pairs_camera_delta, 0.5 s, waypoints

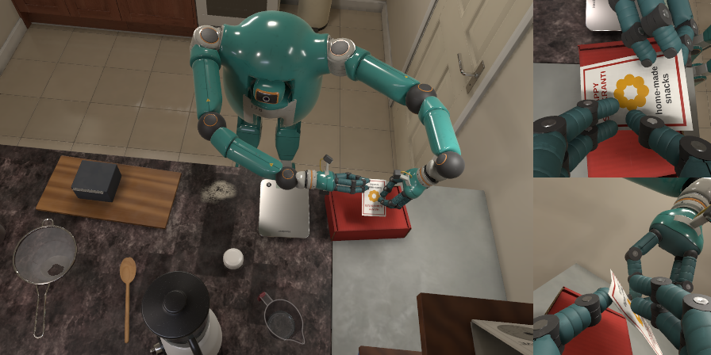R 297 15 1333, 100 5 -1, -2 36 -93, 14, tips 0 -16 145, 12 15 147, -12 15 147. L 359 59 1317, -52 39 76, 12 -85 52, 6, tips 0 12 145, 12 -11 146, -12 -11 147. Base. Camera 1317, 4 -53 -85

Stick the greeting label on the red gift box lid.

R: position x=+1 y=-8 z=-12 rotation rx=+0.0 ry=+0.0 rz=-0.1 grip=+1 thumb thumb_x=+0 thumb_y=+0 thumb_z=+1 index index_x=+0 index_y=+1 index_z=+1 middle middle_x=+0 middle_y=+0 middle_z=+0 | L: position x=+0 y=+0 z=+0 grip=+1 thumb thumb_x=+0 thumb_y=+1 thumb_z=+0 index index_x=+0 index_y=+0 index_z=+0 middle middle_x=+0 middle_y=+0 middle_z=+0 | base forward=+0 left=+0 turn_left=+0.0
